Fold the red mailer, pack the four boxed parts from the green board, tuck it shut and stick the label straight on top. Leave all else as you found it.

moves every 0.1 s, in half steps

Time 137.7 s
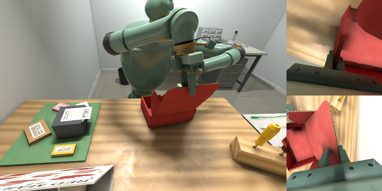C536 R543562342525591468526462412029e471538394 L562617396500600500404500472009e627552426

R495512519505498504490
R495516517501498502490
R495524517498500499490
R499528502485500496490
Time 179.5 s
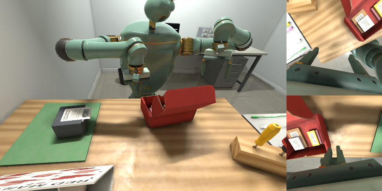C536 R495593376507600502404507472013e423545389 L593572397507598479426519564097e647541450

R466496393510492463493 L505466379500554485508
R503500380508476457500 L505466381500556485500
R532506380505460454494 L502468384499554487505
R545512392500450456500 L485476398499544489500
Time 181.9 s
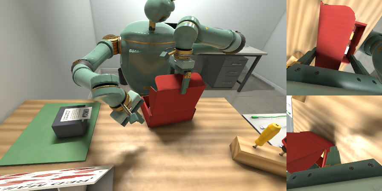C536 R504597339549584523442551437000e436566384 L539573373501600496473505596101e603533404

L481502559510500503500
L482508557508500502500
L482516555
R519502507 L485524554
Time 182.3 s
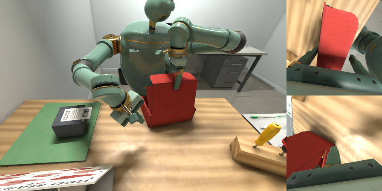C536 R504597339549584523442551437000e436565384 L535576386500600499473501596101e604532405

R552510521 L486530550
R577518530 L487536546
R581520531 L488540542
R578522533 L491532531
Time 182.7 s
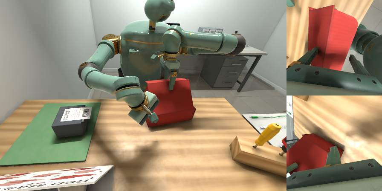C536 R520601345549584523442551437000e443568383 L532584395501600499473501596101e604534404

R578526535 L496514515
R571532535
R561540534
R543536533e519534505 L499500502
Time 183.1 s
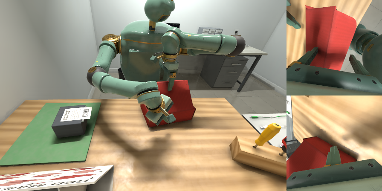C536 R535609352548584523442551437000e451573383 L532585396500600500473500596101e604535403

R520522533
R503508526
hold
hold
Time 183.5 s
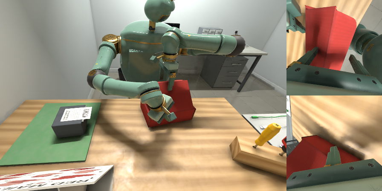C536 R536611356549584523442551437000e450577384 L532585396500600500473500596101e604536403

hold
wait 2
R498498508 L500502500500500500485
R496500513500502500500 L501506498498500499473
L502508499494500498500
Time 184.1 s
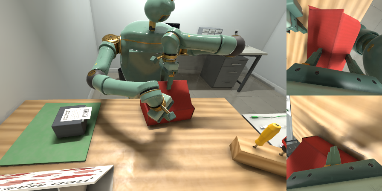C536 R536611358549584523442551437000e449577384 L532586396500600499473501596074e604536403

L502508499492500498496
L503512497485500496500
R499498502 L502518492475500493496e493502496
R499498502 L503518488473502492500e489504495
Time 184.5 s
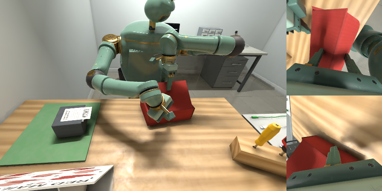C536 R536611358549584523441551437000e449577384 L533589395504599487473514595067e603536403

L504518485475500493497e489504495
L507520477483500495500
L510520474490500497500
L507514483496500499497
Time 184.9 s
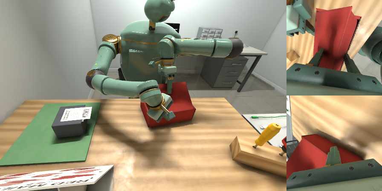C536 R536611358549584523441551437000e449577384 L534593390507596474474527593064e602538402

hold
L501500498
hold
hold
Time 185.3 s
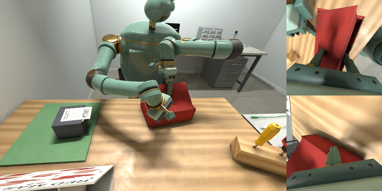C536 R536611358549584523441551437000e449577384 L534594389507596473474528593062e602539402

hold
L499508502492500498500
L499514504487500496500
L498516506487500496500
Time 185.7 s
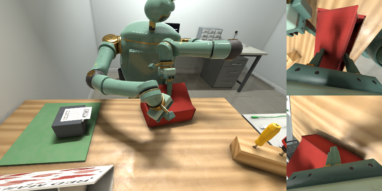C536 R536611358549584523441551437000e449577384 L534596390509594467474534591062e601539401

L498516506490500497500
L497518510504500501500
L497518512515500504500
L498512508
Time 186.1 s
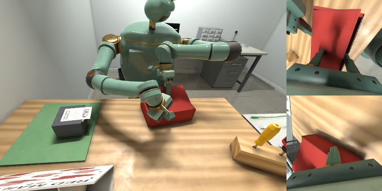C536 R536611358549584523441551437000e449577384 L533599391508595470474531592063e601541401

L498506506508500500520
L496508515517500505500
L493512525527500508518
L495520524525500507500
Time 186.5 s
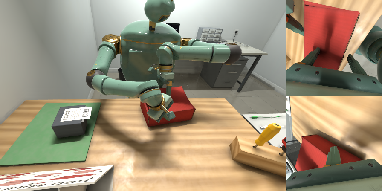C536 R536611358549584523441551437000e449577384 L532601395505598483473518595089e602544400

L496526515519500505500
L497522510512500503500
L498514506
L499512504
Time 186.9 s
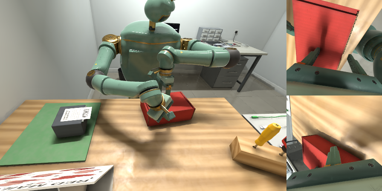C536 R536611358549584523441551437000e449577384 L532605396503599490473511596089e603548400

L501512502
L501508502
L501504502
L499488502e500500500
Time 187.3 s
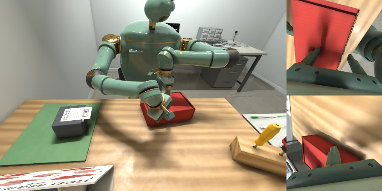C536 R536611358549584523441551437000e449577384 L532606396503599489473511596089e603549400

L499472502
L499460502
L500460500
L500476500
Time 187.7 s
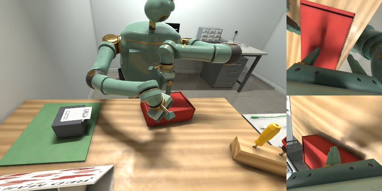C536 R536611358549584523441551437000e449577384 L532598396503599490473511596089e603544401

hold
hold
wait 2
R497472489 L549488497498490501488
R491446474 L598476492495478503477
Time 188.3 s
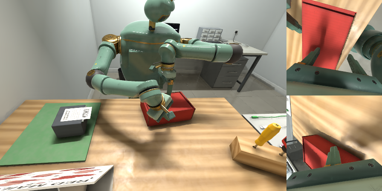C536 R535609357549584523441551437000e449576384 L536597396503599489470511595089e607543403

R477438477 L619472492495474505500e609494570
R461444485 L617474492495474505489e602502579
R452446486 L613474491493472502500e596506586
R456450487 L615474491495472503488e584510591
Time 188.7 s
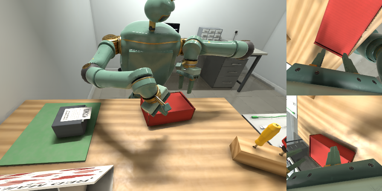C536 R528596352549584522441551437000e445568383 L561592393502599485451514586054e630543420

R475468493 L617472490495474503500e573510594
R487490496500500506510 L617474490495474503489e564514595
R468506487496506536508 L617474492495472503500
R441510473488514565511 L617474492493472504489
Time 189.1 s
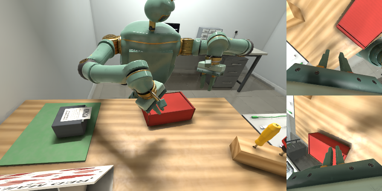C536 R522593350540589521435543438008e445562382 L586586390502598482435515574031e644546441

R426506469482520578500 L617474492493474504500
R421504465480522579508 L610476492495476505500
R419502462478522579500 L568484494498484501500
R421500465473520580507 L523494498
